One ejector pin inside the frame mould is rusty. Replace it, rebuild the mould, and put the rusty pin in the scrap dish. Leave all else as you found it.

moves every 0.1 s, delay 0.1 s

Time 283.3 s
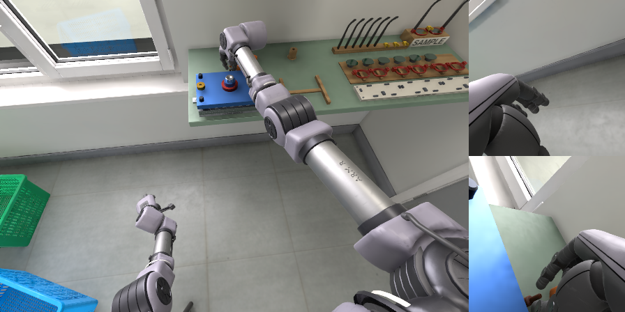C561 R496632425505598518433490573005t515532625i522559626m505544574r489540567l473538560e531588322 L414727309500600500562500422096t515512623i526395624m505394625r484394622l460398603e454627234

Ri500494500
Rt499506500i499493500
Rt500506499
Rt500505498i499495498r500500499
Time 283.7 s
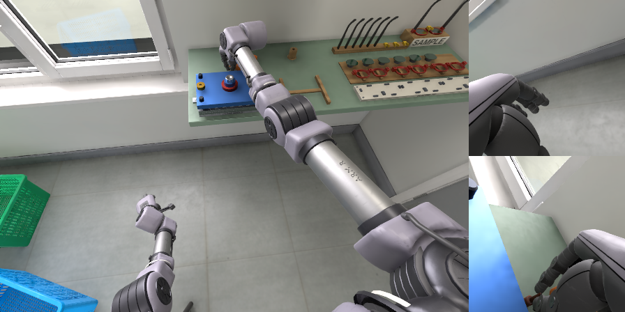C561 R496632425505598518433490573000t515537625i521554626m505544574r489540567l473538560e531588322 L414727309500600500562500422096t515512623i526395624m505394625r484394622l460398603e454627234

Rt502508497i500491496m500500498r500500497l500500498
Rt502512495i499487494m500500497
Ri499488495r500500497l500500497
Rt503513496m500500497r500500497
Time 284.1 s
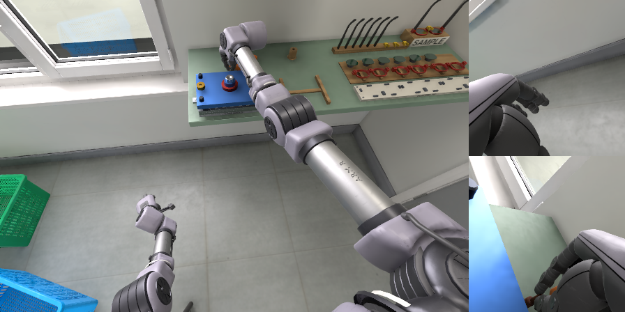C561 R496632425505598518433490573000t514538624i521552625m505544572r489540564l473538558e531588322 L414727309500600500562500422096t515512623i526395624m505394625r484394622l460398603e454627234

Rm500500497r500500497l500500498
R500492500t504512496m500500497r500500497l500500498
R500484500
R504482504502501500500i499488495m500500497r500501497l500500498
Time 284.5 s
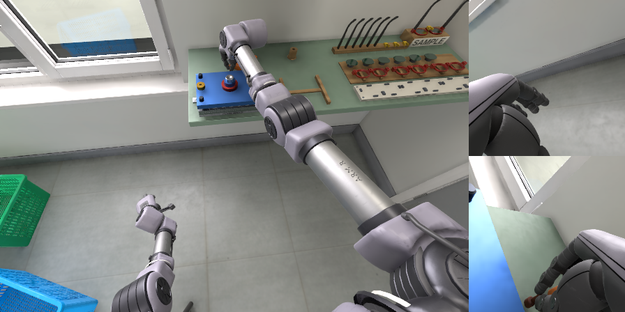C561 R496630425505598518433490573000t514539624i521553626m505544569r489540560l473538556e531588322 L414727309500600500562500422096t515512623i526395624m505394625r484394622l460398603e454627234

R508485508504503501500
R515488514506506503500m500500497r500501497l500501498
R521491520510509504500
R524495523511510505500m500500497r500501498l500501498
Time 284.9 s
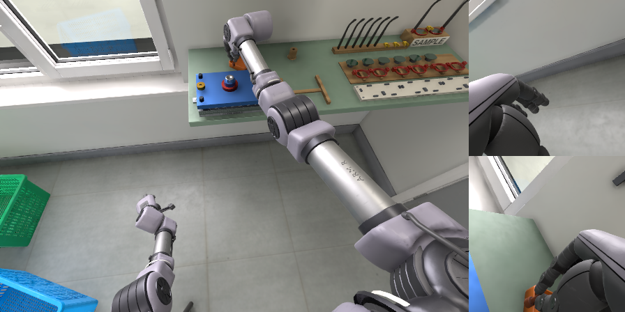C561 R501624430504597526438482577000t514539624i521553626m505544566r488541557l473538553e533589322 L414727309500600500562500422096t515512623i526395624m505394625r484394622l460398603e454627234

R522499521510509505500
R516503515508507503500
R509507508505504501500m500501499r500501500l500501499
R503506503
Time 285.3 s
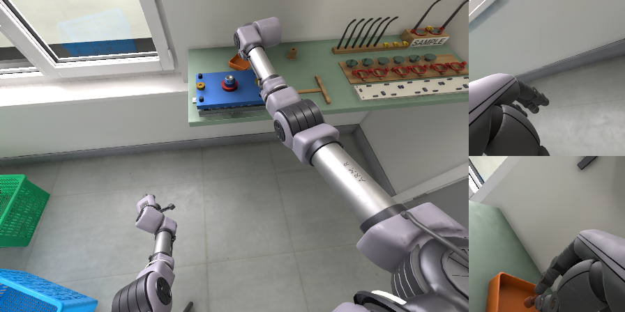C561 R509624438502593538449469580000t514539624i521553626m505544563r488542556l473539552e537593323 L414727309500600500562500422096t515512623i526395624m505394625r484394622l460398603e454627234

R501502501501501500500
hold
Rt505511497
R499501500
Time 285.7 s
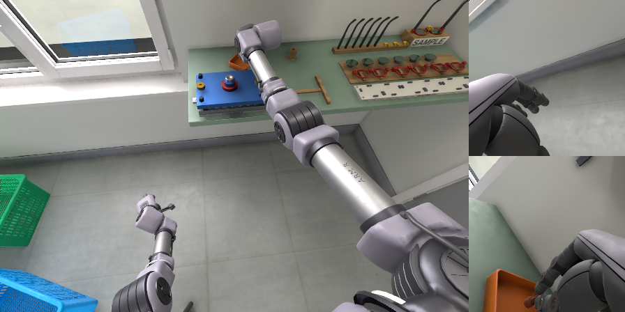C561 R509624439503592539450467580000t514539624i521553626m505545563r488543556l472540551e537594323 L414727309500600500562500422096t515512623i526395624m505394625r484394622l460398603e454627234

R499505500
R500509501
R501512501
R501513500
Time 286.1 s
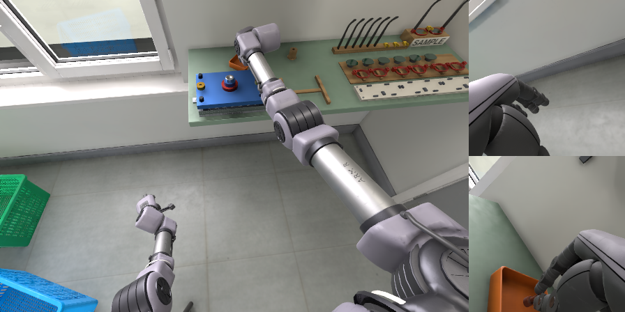C561 R509627439503592539450467581000t515538625i521553626m505545563r488543556l472540551e537593323 L414727309500600500562500422096t515512623i526395624m505394625r484394622l460398603e454627234

R500511500
R500508501500500501500
R500504501
hold
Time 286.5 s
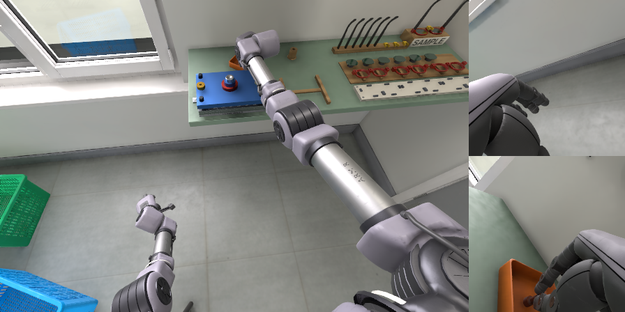C561 R509632439502592539451467580000t515538625i521553626m505545563r488543556l472540551e537593323 L414727309500600500562500422096t515512623i526395624m505394625r484394622l460398603e454627234

hold
hold
hold
Rt503510497i499490496
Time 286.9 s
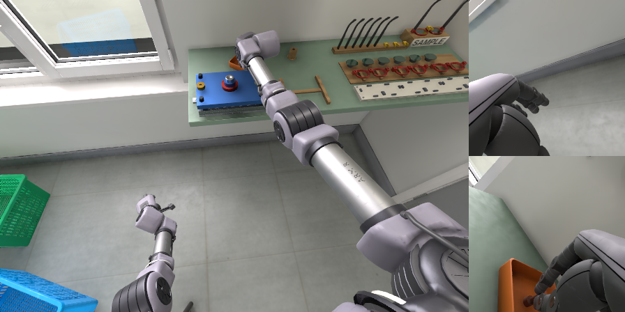C561 R509632439502592539451467580000t515538625i521553626m505545563r488543556l472540551e537593323 L414727309500600500562500422096t515512623i526395624m505394625r484394622l460398603e454627234

R500501500500501500500t501504499i500496499
Rt500499500i500501500
R499500500500499500500
Rt500499500i500500499
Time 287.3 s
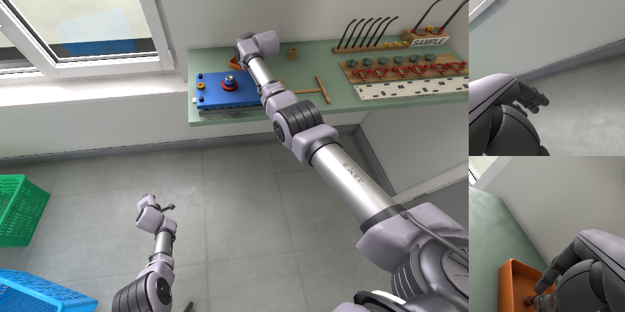C561 R509632439502592539451467581000t515537625i521554626m505545563r488543556l472540551e537593323 L414727309500600500562500422096t515512623i526395624m505394625r484394622l460398603e454627234

R501498500t500499500i500501500
R501491500t500497500i500502500
R500482499t501493500i501507500m500499503r500499502l500499502
R501477494499501500500t501491500i501509500m500499506r500498506l500499504
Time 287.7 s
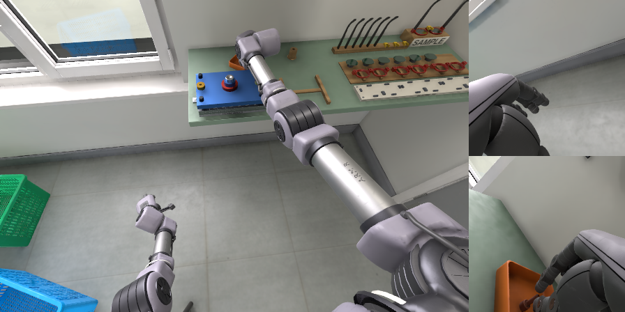C561 R509629439502592539451467580000t515535625i521556626m505545563r488543556l472540551e537593323 L414727309500600500562500422096t515512623i526395624m505394625r484394622l460398603e454627234

R503476487498502501500t500492500i501510500r500497507l500499504
R506475475497504502500m500500506r500498506l500499505
R509474463496506502500m500500506r500499504l500499504
R511474457495506503500r500500503l500499504
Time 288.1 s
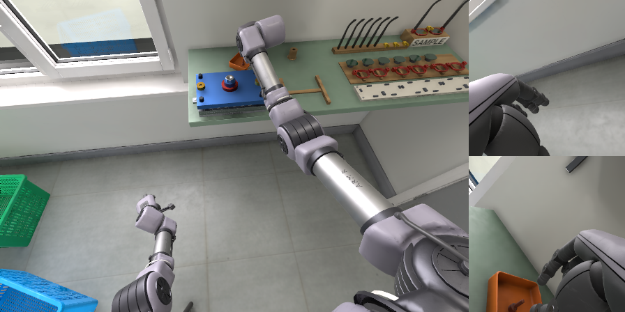C561 R511618431502593536455468584013t515527625i522566626m505544570r489540563l473538557e540603320 L414727310500600500562500422096t515512623i526395624m505394625r484394622l460398603e454627234

R511475456494506504500m500500503
R511476456494507503500
R511477455493507503500
R511478454493506504500
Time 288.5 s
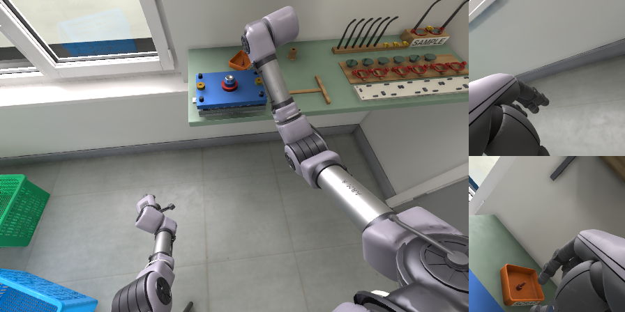C561 R516607411500596529465473590014t515526625i522567626m505544574r489540566l473537560e547615315 L414727309500600500562500422096t515512623i526395624m505394625r484394622l460398603e454627234

R512479455493506503500
R511481456493507503500
R510482459494506503500
R508488469495504502500
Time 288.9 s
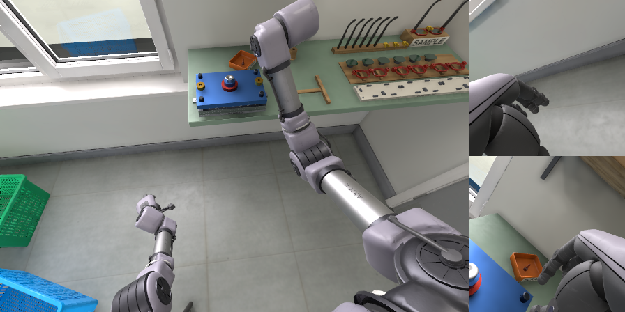C561 R521598391497598521476479595014t515526625i522567626m505544574r489540566l473538560e551619313 L414727309500600500562500422096t515512623i526395624m505394625r484394622l460398603e454627234

R506493478496503502500
R503497490
R501499498499501500500
hold
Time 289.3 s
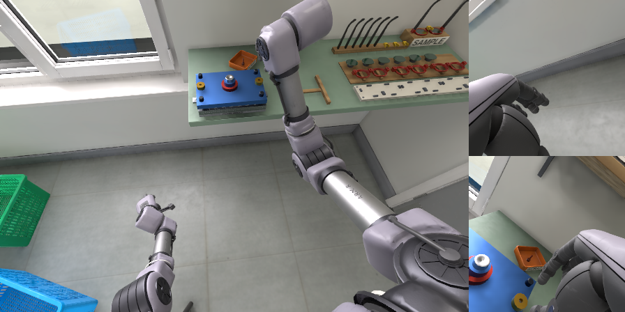C561 R523595382496598517479482596014t515526625i522567626m505544574r489540566l473538560e553620313 L414727309500600500562500422096t515512623i526395624m505394625r484394622l460398603e454627234

hold
hold
hold
hold
